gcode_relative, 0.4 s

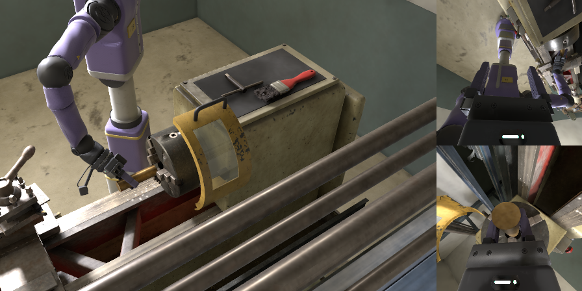R 193 -453 1114, 79 -14 -60, -48 47 -74, 32. L 328 -10 1557, 0 0 -100, 0 -100 0, 68. Camera 585 -1279 2093, -13 72 -68, 98 18 1

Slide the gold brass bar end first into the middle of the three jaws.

T1 G91 G1 X24.3 Y24.9 Z-0.3 A0.0 B0.0 C0.0 S0.3
T2 G91 G1 X0.5 Y0.6 Z-0.2
